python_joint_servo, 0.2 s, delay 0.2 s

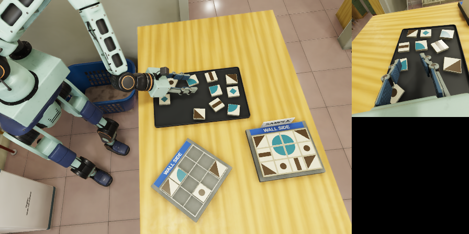R joints -60 59 -42 121 146 61 41, 542 325 68, 53 61 -59, 75 -66 0, 55. Torso joints 424. Base. Camera 794 -154 880, -26 36 -90, 90 43 -9
arm.servo_j([-1.040, 1.029, -0.729, 2.106, 2.543, 1.073, 0.723])
arm.gripper.move(0.055)
torso.move(0.424)
base.move(0.000, 0.000, 0.000)

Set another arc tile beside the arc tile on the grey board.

arm.servo_j([-1.144, 1.074, -0.670, 2.071, 2.733, 0.965, 0.724])
